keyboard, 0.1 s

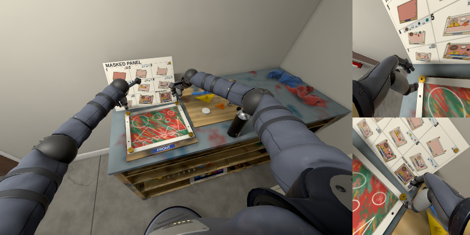R 5 531 634, 0 100 0, -52 0 85, 37, tips 16 21 124, 24 73 125, 6 72 125, -10 40 66, -21 39 59. L -307 524 538, 0 100 0, 74 -1 -67, 37, tips 15 -21 124, 23 -72 125, 6 -73 125, -10 -40 66, -21 -39 60. Base. Head -17 49. Camera 1498, 0 75 66, 100 0 0

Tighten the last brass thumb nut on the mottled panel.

L> d1 f1 w1 q1
